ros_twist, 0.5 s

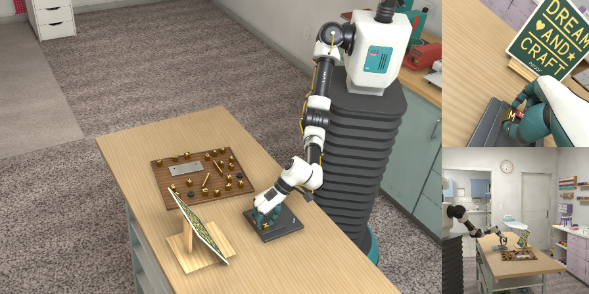R 622 -359 44, 2 -1 -100, 55 -83 2, 16, tips 16 25 125, 15 68 126, 7 44 71, -10 41 62, -22 40 56. Base. Camera 1720 -417 1204, -79 -8 -61, -13 99 4

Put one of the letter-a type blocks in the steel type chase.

twist: {linear: {x: -0.073, y: 0.042, z: 0.068}, angular: {x: 0.02, y: 0.02, z: -0.53}}
gripper: {position: 0.017}
thumb: {thumb_x: -0.002, thumb_y: -0.002, thumb_z: 0.000}
index: {index_x: 0.000, index_y: 0.000, index_z: 0.000}
middle: {middle_x: -0.001, middle_y: 0.000, middle_z: 0.005}
ring: {ring_x: 0.000, ring_y: 0.000, ring_z: 0.005}
little: {little_x: 0.001, little_y: 0.000, little_z: 0.003}
cmd_vel: {linear: {x: 0.000, y: 0.000}, angular: {z: 0.000}}
